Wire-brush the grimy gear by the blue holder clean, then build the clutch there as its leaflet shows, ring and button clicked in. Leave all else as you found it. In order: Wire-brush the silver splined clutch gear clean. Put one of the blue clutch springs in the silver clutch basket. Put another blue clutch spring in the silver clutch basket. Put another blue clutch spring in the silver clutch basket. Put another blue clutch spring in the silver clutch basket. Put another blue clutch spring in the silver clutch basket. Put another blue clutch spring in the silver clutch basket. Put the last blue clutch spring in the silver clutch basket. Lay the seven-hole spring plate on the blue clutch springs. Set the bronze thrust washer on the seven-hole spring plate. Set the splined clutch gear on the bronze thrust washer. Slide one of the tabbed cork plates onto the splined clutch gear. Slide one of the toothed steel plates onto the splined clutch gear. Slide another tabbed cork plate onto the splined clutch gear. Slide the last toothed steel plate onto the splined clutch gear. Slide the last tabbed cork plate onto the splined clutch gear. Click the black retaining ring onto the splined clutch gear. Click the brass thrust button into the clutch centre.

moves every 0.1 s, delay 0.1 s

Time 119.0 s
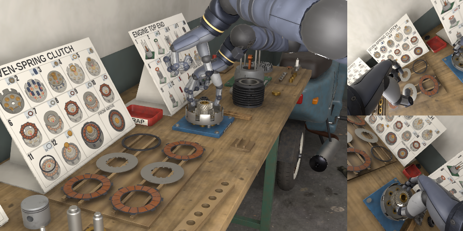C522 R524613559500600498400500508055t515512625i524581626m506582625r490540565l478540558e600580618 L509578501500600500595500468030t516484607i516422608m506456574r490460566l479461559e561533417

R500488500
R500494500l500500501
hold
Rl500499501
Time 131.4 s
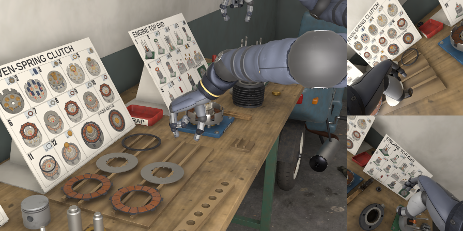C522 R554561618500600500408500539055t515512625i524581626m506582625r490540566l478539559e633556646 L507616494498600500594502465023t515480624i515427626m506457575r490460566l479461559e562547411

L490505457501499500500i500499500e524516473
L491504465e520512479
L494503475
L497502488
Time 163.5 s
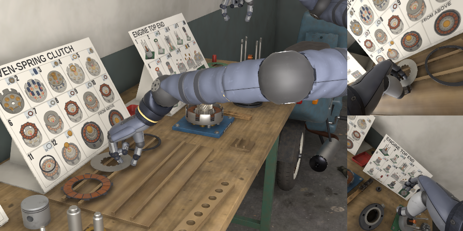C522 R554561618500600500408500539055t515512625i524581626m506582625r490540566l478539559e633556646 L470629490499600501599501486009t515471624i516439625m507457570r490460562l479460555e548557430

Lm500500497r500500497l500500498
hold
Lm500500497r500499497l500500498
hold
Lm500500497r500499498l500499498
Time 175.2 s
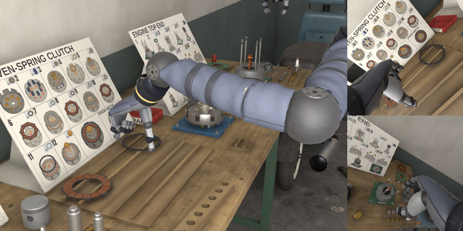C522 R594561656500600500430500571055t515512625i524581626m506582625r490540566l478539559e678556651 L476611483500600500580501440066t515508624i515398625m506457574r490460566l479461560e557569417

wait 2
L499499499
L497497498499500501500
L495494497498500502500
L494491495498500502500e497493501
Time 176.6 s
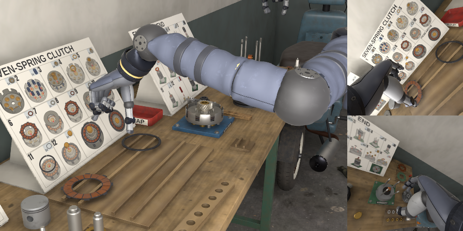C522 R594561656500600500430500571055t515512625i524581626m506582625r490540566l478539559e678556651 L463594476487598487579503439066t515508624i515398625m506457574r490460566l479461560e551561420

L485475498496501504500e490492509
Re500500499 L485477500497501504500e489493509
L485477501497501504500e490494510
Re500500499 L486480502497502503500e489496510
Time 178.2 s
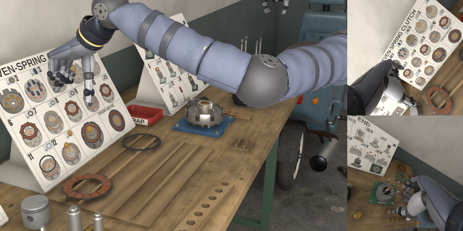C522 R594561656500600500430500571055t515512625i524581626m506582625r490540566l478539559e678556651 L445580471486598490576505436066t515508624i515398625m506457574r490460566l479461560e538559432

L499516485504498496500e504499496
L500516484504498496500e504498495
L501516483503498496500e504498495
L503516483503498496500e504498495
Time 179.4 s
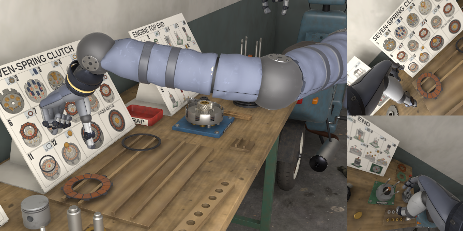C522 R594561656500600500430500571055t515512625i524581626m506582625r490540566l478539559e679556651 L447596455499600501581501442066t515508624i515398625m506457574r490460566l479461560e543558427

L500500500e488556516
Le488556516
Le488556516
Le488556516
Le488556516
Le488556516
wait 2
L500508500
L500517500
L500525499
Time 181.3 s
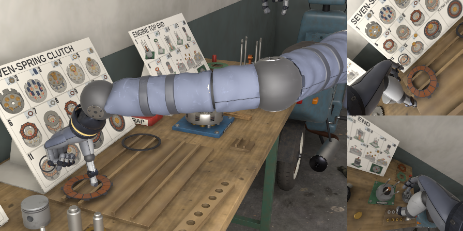C522 R594561656500600500430500571055t515512625i524581626m506582625r490540566l478539559e679556651 L447618455499600501581501442066t515508624i515398625m506457574r490460566l479461560e543559427

hold
L500507500
L500515500499500500500
L500518500
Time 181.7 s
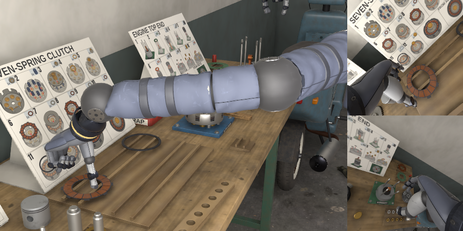C522 R594561656500600500430500571055t515512625i524581626m506582625r490540566l478539559e679556651 L447621455499600500581500442066t515508624i515398625m506457574r490460566l479461560e542559428

L500517500
L500515500
L500511501
hold
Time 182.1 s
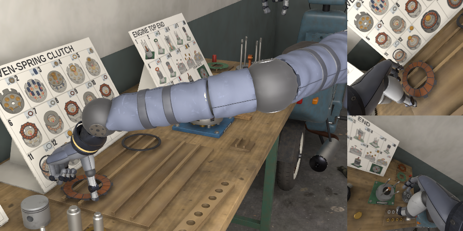C522 R594561656500600500430500571055t515512625i524581626m506582625r490540566l478539559e679556651 L447628455499600500581500442066t515508624i515398625m506457574r490460566l479461560e541560429

L500501500
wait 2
Lt500493501i500505501
Li500506501
Lt500493500i500505500
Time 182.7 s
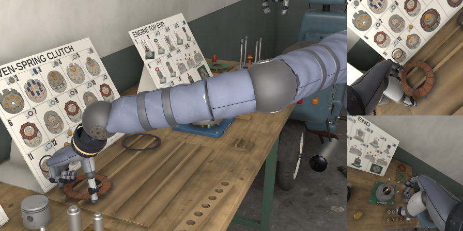C522 R594561656500600500430500571055t515512625i524581626m506582625r490540566l478539559e679556651 L447628455499600500581500442059t515504624i515402626m506457574r490460566l479461560e541560429

Lt500499500i501500500
Lt500492502i500508502m500500499r500500499l500500499
Lt501483502i501517503m500500497r500500497l500500497
Lt501478501i500523502l501500497
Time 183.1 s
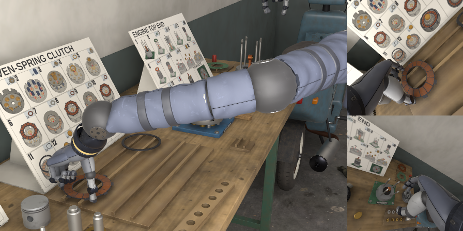C522 R594561656500600500430500571055t515512625i524581626m506582625r490540566l478539559e679556651 L447628455499600500581501442056t515501625i515404626m506457573r490460565l479461559e541560429

Lm500500497r500500497
Lm500500497r500500497l501499497
Lm500500497
Lm500500497r500500497l500500498
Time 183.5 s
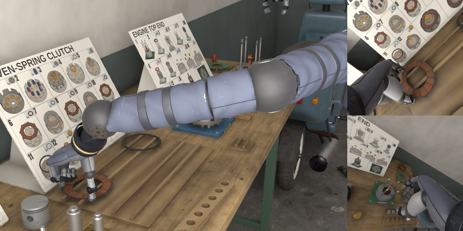C522 R594561656500600500430500571055t515512625i524581626m506582625r490540566l478539559e679556651 L447627455499600500581501442055t514500625i514405626m506457569r491460561l479460555e541560429

Lm500500497r499500497l500500498
L500500499
L500492500m500500497r500499497l500499498
L502483502t502484501i502517501r500499498
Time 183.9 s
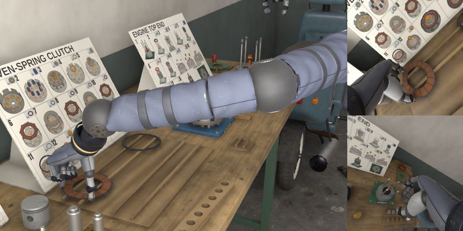C522 R594561656500600500430500571055t515512625i524581626m506582625r490540566l478539559e679556651 L447626455499600500581500442035t515488626i515419628m506457566r490460558l479460553e541560429

L509479512t501491499i501508499m500499498l500499499
L517477522500499500500t501474493i502524492r500499499l500499499
L523480530500498500500t499499499i499514498m500500510r500501509l500501508
L517489522t499498500i499506500
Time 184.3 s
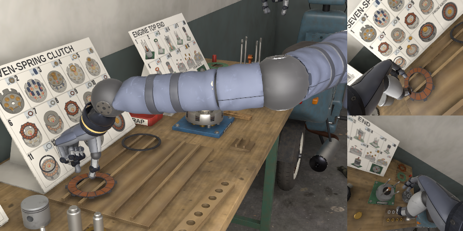C522 R594561655500600500430500571055t515512625i524581626m506582625r490540566l478539559e678556651 L454617464499600500582500443004t516468623i516441623m506456566r490459559l479460553e547556424

Lt499503502i499498502
Lt500498500i500504500
L499501500500500500500t500495500i501506500
Lt500494500
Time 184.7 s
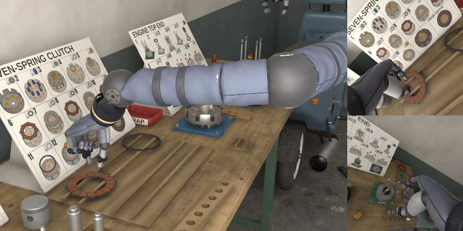C522 R594561655500600500430500571055t515512625i524581626m506582625r490540566l478539559e679556651 L455616466499600499582500443007t515471624i516442625m506456574r490460566l479461560e547556423

L501499500i501505500
Lt500495500i500505500
Lt500495500i500505500
Lt500495500
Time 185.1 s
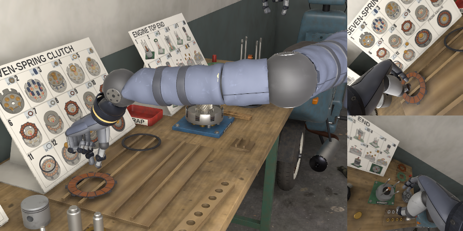C522 R594561656500600500430500571055t515512625i524581626m506582625r490540566l478539559e679556651 L455616466499600499582500443000t515465625i516447626m506456574r490460566l479461560e547556423

L500499500t500495500i500503499
L500497502t500495500
L498495504499501501500t500496499i500502499
L496493506499503501500t500495499m500500499r500500499l500500499
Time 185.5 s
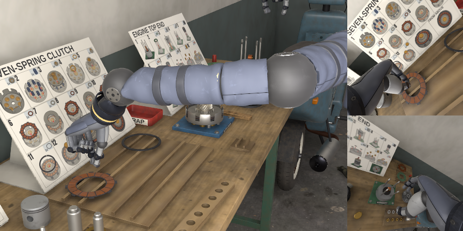C522 R594561656500600500430500571055t515512625i524581626m506582625r490540566l478539559e679556651 L455615467499600499582500443000t515462625i517450625m506456574r490460566l479461560e547556424

L494490508499503502500t500496499i500499500
L493487510498503502500i500499500m500501500
L493485512498504502500t500496499m500500501
L493483514498505503500r500500501
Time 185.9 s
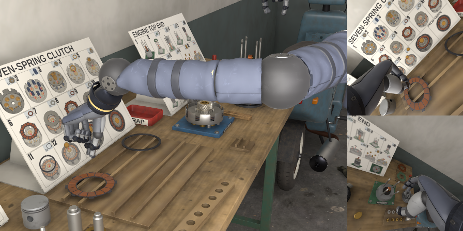C522 R594561656500600500430500571055t515512625i524581626m506582625r490540566l478539559e679556651 L452609471496600497579501439000t515462625i517451625m506457574r490460565l478461559e544557426

L492482515498505503500
L492481514498504503500t500497499i500498500
L492481514498504503500
L493481513498504503500
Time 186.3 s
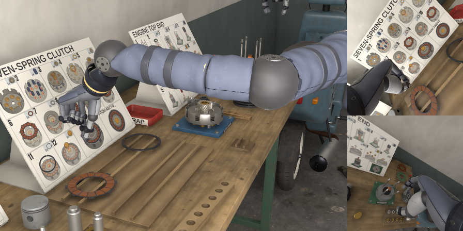C522 R594561656500600500430500571055t515512625i524581626m506582625r490540566l478539559e679556651 L448601477491599494574503433000t515462625i517450625m506456574r490460566l478461559e541559430

L494482512498504503500t500496499i500499500
L494483509499503503500e493504508
L494484506e494504507
L496486503500501501500
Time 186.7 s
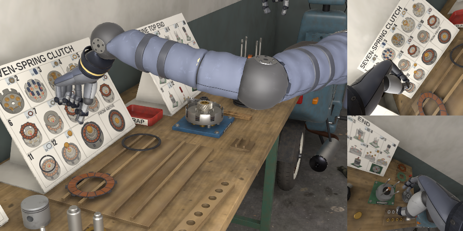C522 R594561656500600500430500571055t515512625i524581626m506582625r490540566l478539559e678556651 L445594481487599493571505430000t515462625i517451625m506456574r490460566l478461559e537560433

L497488499t500497499
L498491495500499500500
L499494492501498499500
L499497488502498499500t500496499
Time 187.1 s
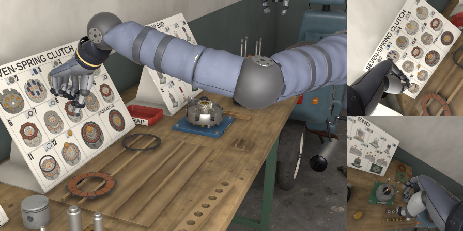C522 R594561656500600500430500571055t515512625i524581626m506582625r490540566l478539559e678556651 L444589480487599493572505430000t515462625i517451625m506456574r490460566l478461559e537560434

L500499484502497498500e505499495
L502502482502496498500r500500499e506498493
L503504480502496497500e507496492
L504505479502496497500e507494492
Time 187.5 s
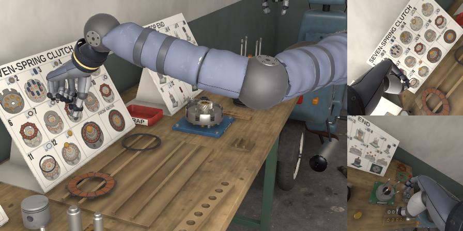C522 R594561656500600500430500571055t515512625i524581626m506582625r490540566l478539559e678556651 L445590472490599496575505435000t515462625i517451625m506456574r490460566l478461559e539559431

L505507479502496497500t500497499
L505508480502496496500
L505507481502496496500
L505507483502497497500t500496499
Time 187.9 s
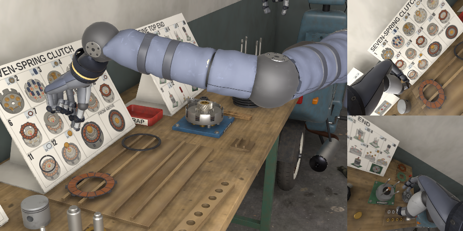C522 R594561656500600500430500571055t515512625i524581626m506582625r490540566l478539559e679555651 L447593463496600499580502439000t515462625i517451625m506456574r490460565l478461559e542557428

L505507485501497498500m500500499
L505505488501497498500
L504504492
L502502496500499499500
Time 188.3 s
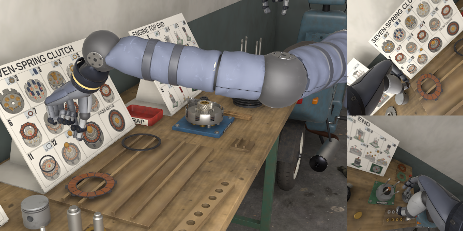C522 R594561656500600500430500571055t515512625i524581626m506582625r490540566l478539559e679555651 L449596458499600500582501443000t515462625i517451625m506456573r490460565l478461559e545556426

hold
L500500500t500497499
Li500498500
hold
Lt500496499i500499500
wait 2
L500508500
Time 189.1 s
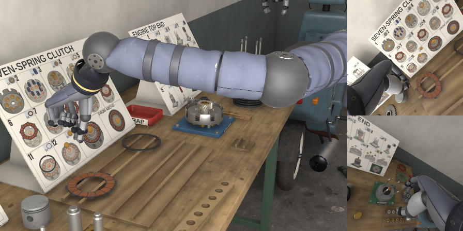C522 R594561656500600500430500571055t515512625i524581626m506582625r490540566l478539559e679555651 L449596457499600500582501443000t515462625i517451625m506456573r490460565l478461559e545556426

L500517500t500504501i499491502
L500524500t499525503i497470504
L500528500t500543500i498456502m500500501r500500501
L500530500501500500500t501541497i499454497l501500501
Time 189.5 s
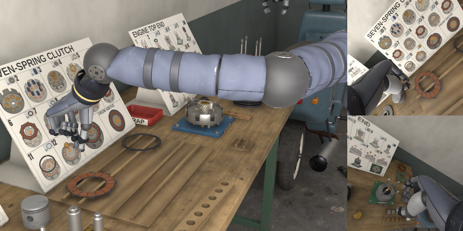C522 R594561656500600500430500571055t515512625i524581626m506582625r490540566l478539559e679555651 L449604457500600500582500443016t514476628i516434628m506456573r490460565l478461559e545556425

L500529500
L500524500
L500517500i500494498
L501509500
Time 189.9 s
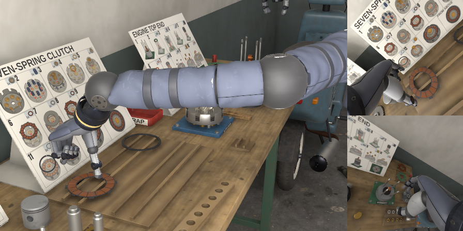C522 R594561656500600500430500571055t515512625i524581626m506582625r490540566l478539559e679555651 L449616457500600501582501443065t515509624i515401626m506456574r490460566l479461560e544557426

hold
Lt500499500i500497499
hold
L500501500
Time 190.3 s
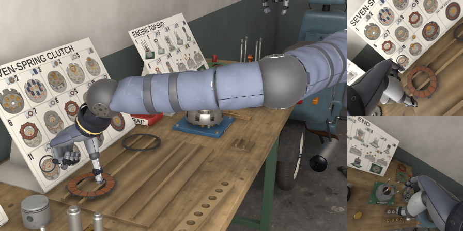C522 R594561656500600500430500571055t515512625i524581626m506582625r490540566l478539559e679555651 L449618457500600501582501443065t515508624i515402626m506456574r490460566l479461560e544557426

L499507500
L500515500499500501500
L500519500
L500518500
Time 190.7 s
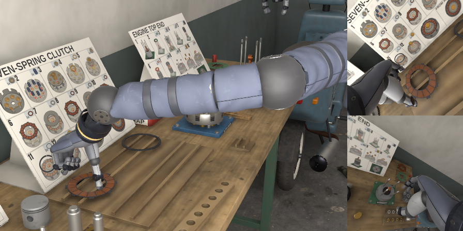C522 R594561656500600500430500571055t515512625i524581626m506582625r490540566l478539559e679555651 L449623457499600500582501443064t515508624i515402626m506456574r490460566l479461560e544558427

L500515500
L500511500
L500506500
Li500496499
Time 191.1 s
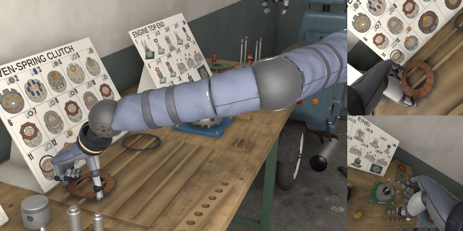C522 R594561656500600500430500571055t515512625i524581626m506582625r490540566l478539559e679555651 L449628457499600500582501443064t515508624i515401626m506456574r490460566l479461560e543559428

hold
hold
Lt500492501i500504500
hold
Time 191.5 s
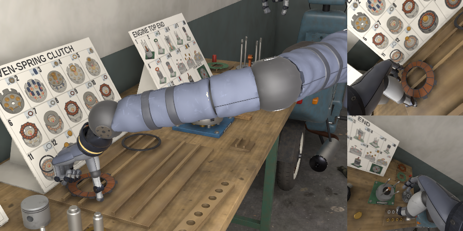C522 R594561656500600500430500571055t515512625i524581626m506582625r490540566l478539559e679555651 L449628457499600500582501443064t515507624i515399625m506456574r490460566l479461560e543559428

Li500505500
Lt500499500i500501500
Lt500492501i500510502m500500499r500499498l500500499
Lt500483501i500518502m500500497r500500497l500500497
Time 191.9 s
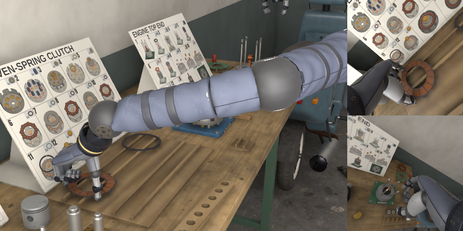C522 R594561656500600500430500571055t515512625i524581626m506582625r490540566l478539559e679555651 L449628457499600500582501443058t515502624i515403625m506456574r490460566l479461560e543559428

Lt500477501i500524502
Lm500500497r500500497l500500497
Lt501476500i501522501m500500497r500500497
Lm500500497r500500497l501500498
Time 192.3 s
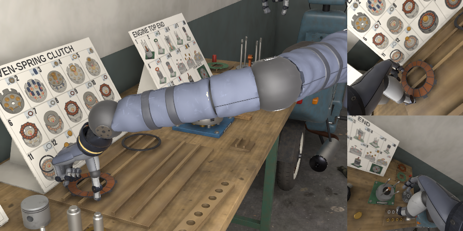C522 R594561656500600500430500571055t515512625i524581626m506582625r490540566l478539559e679555651 L449628457499600500582501443055t515501625i515405626m506456570r490460562l479460556e543559428

Lm500500497r500500497l501499498
hold
Lm500500497r500500497l500500498
hold
L501494500t500477500m500500497r499499498l500500498
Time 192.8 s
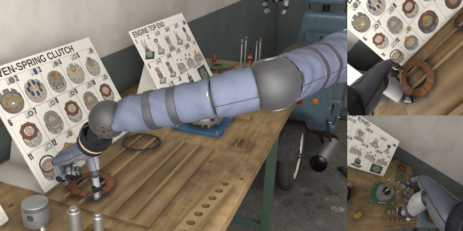C522 R594561656500600500430500571055t515512625i524581626m506582625r490540566l478539559e679555651 L449628457499600500582501443055t515500625i515405626m506456566r491460558l479460553e543559428

L501483500
L506476507m500499498l500499499
L515475521500499499500
L524478531500498499500m500499499r500499499l500499499
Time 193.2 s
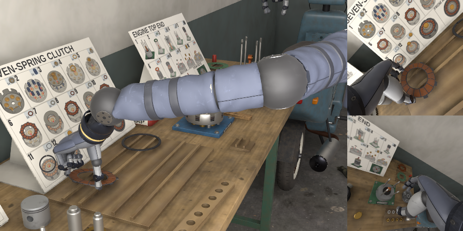C522 R594561655500600500430500571055t515512625i524581626m506582625r490540566l478539559e679555651 L452619462499600500582501443055t515500625i515405626m506455563r490459557l478459552e546556425

L529482538500498500500
L531485541500498500500
L532487542501498499500r500498499e508497494
L532489542501498499500e504500497
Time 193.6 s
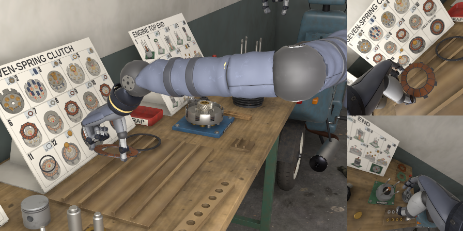C522 R594561656500600500430500571055t515512625i524581626m506582625r490540566l478539559e679555651 L466612479499600500584501446056t515500625i515405626m506455563r490458556l478458551e551552421

L532489543500498500500
L533491543500497499500
L532491543501497499500
L532492543501498499500
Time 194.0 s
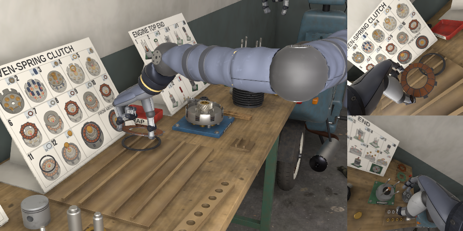C522 R594561656500600500430500571055t515512625i524581626m506582625r490540566l478539559e679555651 L480608498499600500586501449056t515500625i515405626m506455563r490457556l478458551e550552422

L532493543500498499500
L532493542500498499500
L532493543500498500500
L532494543500498500500
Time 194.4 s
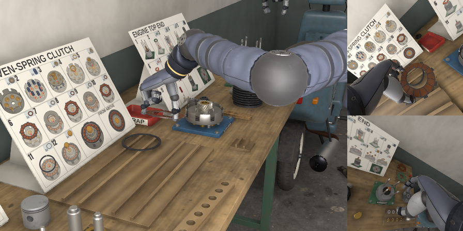C522 R594561655500600500430500571055t515512625i524581626m506582625r490540566l478539559e679555651 L495605517499600500588501452056t515500625i515405626m506455563r490457556l478458551e542557428

L533495543500498499500
L533497543500498499500
L532498543500498499500
L531499542500498500500e473516547
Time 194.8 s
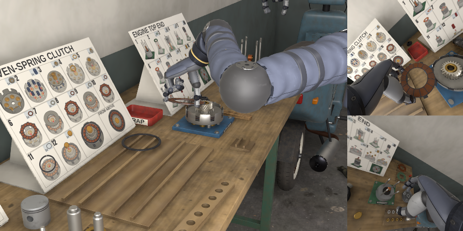C522 R594561656500600500430500571055t515512625i524581626m506582625r490540566l478539559e679555651 L509603536500600500589500455056t515500625i515405626m506455563r490457556l478458551e529567444

L529501538500498500500e478514547
L524504531
L517508522500499499500
L510508513
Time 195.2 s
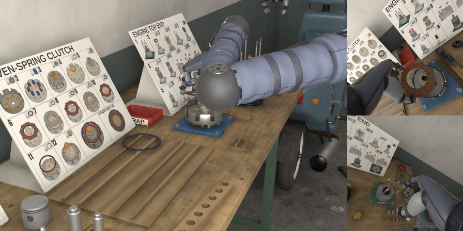C522 R594561656500600500430500571055t515512625i524581626m506582625r490540566l478539559e679555651 L520605550500600500591500458056t515500625i515405626m506455563r490457556l478458551e522572462

L504504505
hold
hold
L500507498503499500500
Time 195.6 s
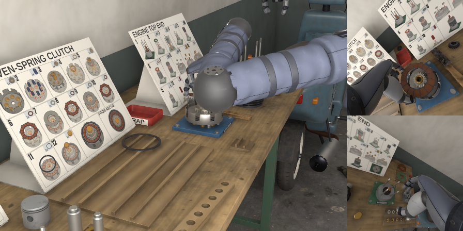C522 R594561656500600500430500571055t515512625i524581626m506582625r490540566l478539559e679555651 L521606552500600500591500458056t515500625i515405626m506455563r490457556l478458551e522573464

L500514498505498500500
L500517498504499500500
L500516499503499500500
L501514500
